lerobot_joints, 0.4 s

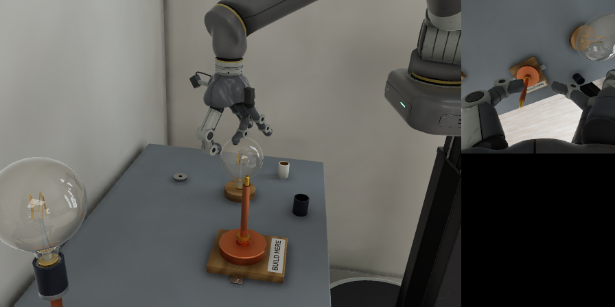R joints -64 54 -63 104 36 72 85, 573 175 238, 0 0 -100, -60 -80 0, 48, tips 0 -37 158, 30 125 157, 0 34 160, -30 122 159. Torso joints 871. Base. Camera 542 1070 656, 2 -90 -44, -100 -4 4
{"j1.pos": -63.8, "j2.pos": 54.1, "j3.pos": -63.3, "j4.pos": 103.6, "j5.pos": 36.4, "j6.pos": 71.5, "j7.pos": 84.9, "grip.pos": 31, "thumb_x.pos": 0.0, "thumb_y.pos": -36.8, "thumb_z.pos": 157.8, "index_x.pos": 30.3, "index_y.pos": 124.9, "index_z.pos": 156.8, "middle_x.pos": 0.0, "middle_y.pos": 34.3, "middle_z.pos": 160.0, "ring_x.pos": -30.3, "ring_y.pos": 122.1, "ring_z.pos": 159.3, "t1.pos": 870.7, "forward.pos": 0.0, "left.pos": 0.0, "turn_left.pos": 0.0}

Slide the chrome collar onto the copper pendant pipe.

{"j1.pos": -48.0, "j2.pos": 53.4, "j3.pos": -54.5, "j4.pos": 98.6, "j5.pos": 33.2, "j6.pos": 66.5, "j7.pos": 58.6, "grip.pos": 32, "thumb_x.pos": 0.0, "thumb_y.pos": -37.1, "thumb_z.pos": 157.6, "index_x.pos": 30.3, "index_y.pos": 124.9, "index_z.pos": 156.7, "middle_x.pos": 0.0, "middle_y.pos": 34.4, "middle_z.pos": 159.9, "ring_x.pos": -30.3, "ring_y.pos": 125.1, "ring_z.pos": 157.3, "t1.pos": 870.7, "forward.pos": 0.0, "left.pos": 0.0, "turn_left.pos": 0.0}
